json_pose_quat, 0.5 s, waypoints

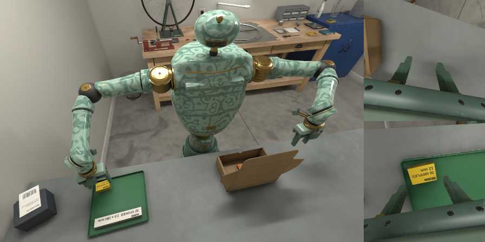R 348 -583 68, 0 -1 -100, -19 98 -1, 77. L 341 386 142, 1 4 -100, -6 100 4, 51. Base. Camera 751 -244 824, -69 9 -72, 16 99 -3
{"right": {"position": [0.348, -0.583, 0.068], "rotation": [0.003, 0.097, -0.995, 0.003], "gripper": 0.077}, "left": {"position": [0.341, 0.386, 0.142], "rotation": [0.005, -0.028, 0.999, 0.018], "gripper": 0.051}, "base": [0.000, 0.000, 0.000]}

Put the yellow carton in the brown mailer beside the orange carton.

{"right": {"position": [0.345, -0.582, 0.025], "rotation": [0.003, 0.095, -0.995, 0.003]}, "left": {"position": [0.341, 0.386, 0.141]}}
